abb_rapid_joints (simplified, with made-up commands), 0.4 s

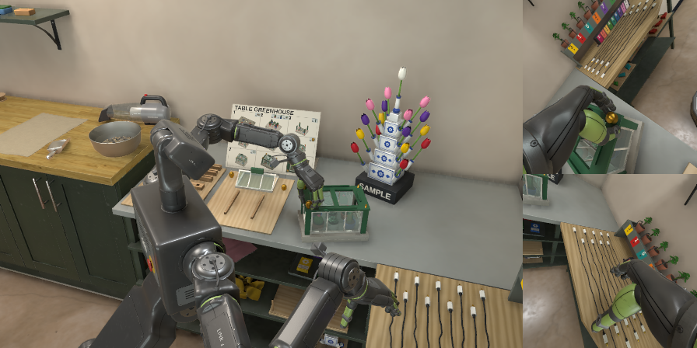R joints 90 105 -62 127 -88 78 -156, 333 -419 254, 0 0 -100, 100 0 0, 96, tips 15 -12 123, 21 106 124, 4 106 125, -13 107 122, -28 104 102. L joints 105 43 -104 91 118 -52 -29, 518 118 168, 0 0 -100, -35 94 0, 29, tips 16 -25 124, 24 -69 126, 7 -69 126, -10 -41 61, -22 -41 55. Torso joints 368. Base. Camera -181 -924 1065, 38 76 -53, 89 -45 -1
T_ROB_R: MoveAbsJ [90.1,104.8,-62.3,126.6,-87.7,78.2,-156.3], v10, fine, tool0;
T_ROB_R: g_MoveTo 96.0;
T_ROB_R: Set_thumb [15.0,-12.1,123.1];
T_ROB_R: Set_index [21.1,105.7,124.2];
T_ROB_R: Set_middle [4.0,106.3,125.3];
T_ROB_R: Set_ring [-12.5,106.7,121.6];
T_ROB_R: Set_little [-28.1,104.4,102.2];
T_ROB_L: MoveAbsJ [104.6,42.9,-104.4,91.3,117.6,-51.9,-29.3], v10, fine, tool0;
T_ROB_L: g_MoveTo 28.9;
T_ROB_L: Set_thumb [15.5,-24.9,124.3];
T_ROB_L: Set_index [24.4,-68.9,125.7];
T_ROB_L: Set_middle [6.5,-68.6,125.5];
T_ROB_L: Set_ring [-9.7,-41.2,61.0];
T_ROB_L: Set_little [-21.5,-40.6,55.1];
Set_torso [368.0];
Set_base [0.0,0.0,0.0];

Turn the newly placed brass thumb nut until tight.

T_ROB_R: MoveAbsJ [90.1,104.7,-62.3,126.6,-87.8,78.2,-156.2], v10, fine, tool0;
T_ROB_R: Set_thumb [14.9,-12.0,123.1];
T_ROB_L: MoveAbsJ [118.5,41.3,-120.7,105.4,89.4,-40.5,30.6], v200, fine, tool0;
T_ROB_L: Set_thumb [15.4,-25.0,124.3];
T_ROB_L: Set_index [23.5,-68.3,125.8];
T_ROB_L: Set_middle [6.5,-68.4,125.5];
T_ROB_L: Set_ring [-9.7,-40.8,65.4];
T_ROB_L: Set_little [-21.5,-40.6,58.3];
